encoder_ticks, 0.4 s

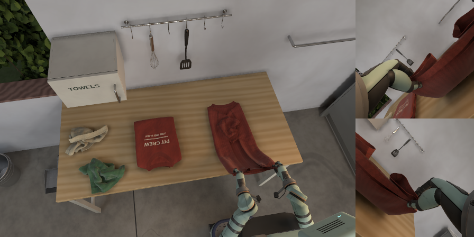R joints -9 -3 -32 137 -13 -73 39, 389 -99 1036, 56 0 -83, 83 1 56, 1, tips 12 31 105, 18 44 106, 3 46 107. L joints -2 12 -36 138 -11 -80 58, 388 113 1031, 57 0 -82, -82 0 -57, 0, tips 13 -33 104, 18 -45 106, 4 -46 107. Torso joints 352. Base. Camera 89 479 2335, 46 -7 -89, -15 -99 0
1949,2011,1685,3601,1894,1222,2496,1,12,31,105,18,44,106,3,46,107,2024,2185,1641,3614,1924,1138,2706,0,13,-33,104,18,-45,106,4,-46,107,352,0,0,2048

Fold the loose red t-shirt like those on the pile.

2019,2118,1644,3606,1920,1127,2650,0,18,71,82,15,17,91,5,29,97,2025,2184,1641,3614,1925,1137,2705,0,18,-69,82,15,-17,90,4,-29,98,352,0,0,2048
